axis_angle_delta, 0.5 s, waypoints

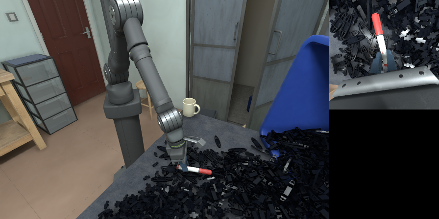R 556 252 791, 8 22 -97, 93 -36 0, 16. Camera 1006 122 1348, -84 12 -53, 17 98 -6

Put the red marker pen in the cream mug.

position: -12.3 3.1 11.0; rotation: -0.79 0.14 0.60 32.2; gripper: 1.4
